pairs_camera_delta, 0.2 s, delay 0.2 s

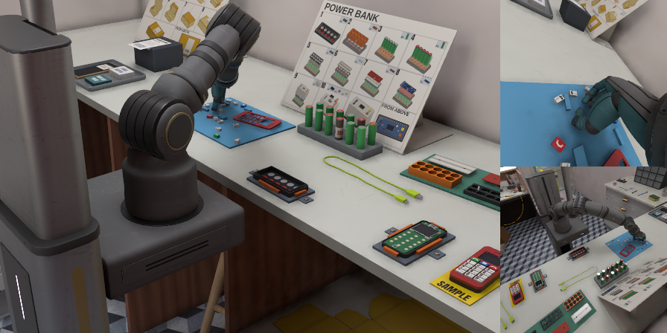R -93 -152 1766, -20 87 44, 10 -43 90, 5, tips 15 27 91, 15 53 91, 5 36 63. Base. Camera 640, 0 -90 -44

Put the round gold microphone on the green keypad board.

position x=+0 y=+3 z=+2 grip=-2 thumb thumb_x=+0 thumb_y=+2 thumb_z=+0 index index_x=+0 index_y=-3 index_z=+0 middle middle_x=+0 middle_y=-1 middle_z=+0 | base forward=+0 left=+0 turn_left=+0.0
